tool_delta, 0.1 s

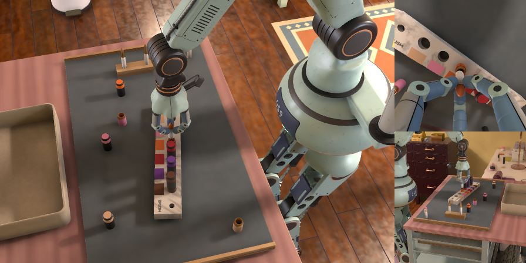R -51 963 754, 1 100 0, 14 0 -99, 8, tips 0 -12 146, 10 6 146, -11 5 146. Base. Camera 1073, 1 79 61, 100 -2 0

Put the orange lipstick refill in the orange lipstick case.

R499501501499500500519t500526483i468481471m532482471
